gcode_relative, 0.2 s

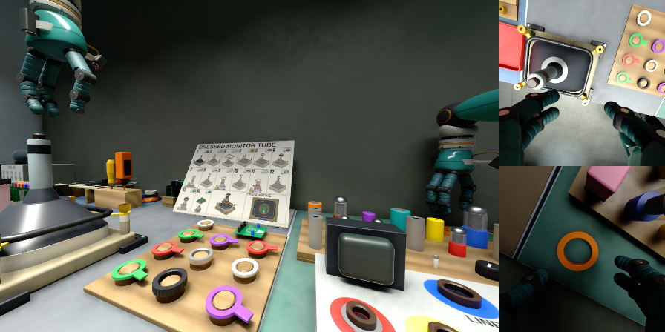R 549 -592 74, 0 1 -100, -13 99 1, 79, tips 0 -48 145, 12 47 147, -12 47 147. L 525 287 293, 0 1 -100, -29 -96 -1, 54, tips 0 36 145, 12 -35 147, -12 -35 147. Base. Head -7 2. Camera 183 -11 196, 99 -12 -4, -12 -99 0

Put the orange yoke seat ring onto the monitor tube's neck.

T1 G91 G1 X-4.2 Y-5.3 Z-14.1 A0.0 B0.0 C0.0 S78.7
